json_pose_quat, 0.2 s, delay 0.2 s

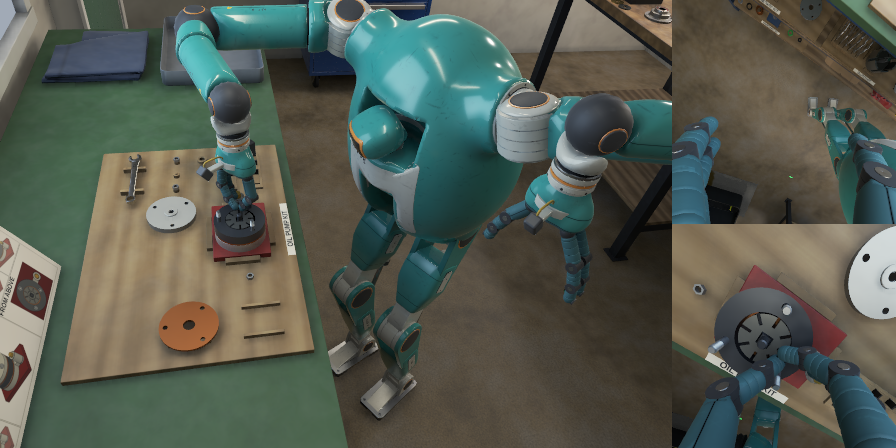R 408 -126 88, -1 2 -100, 15 -99 -2, 7, tips 0 -8 146, 12 2 143, -12 31 147. L 233 399 265, 1 0 -100, 0 -100 0, 126, tips 0 75 145, 12 -74 147, -12 -74 147. Base. Camera 825 577 822, -51 -51 -69, -75 65 7
{"right": {"position": [0.408, -0.126, 0.088], "rotation": [0.008, -0.997, -0.074, 0.007], "gripper": 0.007, "thumb": [0.000, -0.008, 0.146], "index": [0.012, 0.002, 0.143], "middle": [-0.012, 0.031, 0.147]}, "left": {"position": [0.233, 0.399, 0.265], "rotation": [0.002, -1.000, 0.000, -0.005], "gripper": 0.126, "thumb": [0.000, 0.075, 0.145], "index": [0.012, -0.074, 0.147], "middle": [-0.012, -0.074, 0.147]}, "base": [0.000, 0.000, 0.000]}

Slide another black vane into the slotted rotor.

{"right": {"position": [0.408, -0.126, 0.089], "gripper": 0.011, "thumb": [0.000, -0.014, 0.147], "index": [0.012, 0.015, 0.147]}}
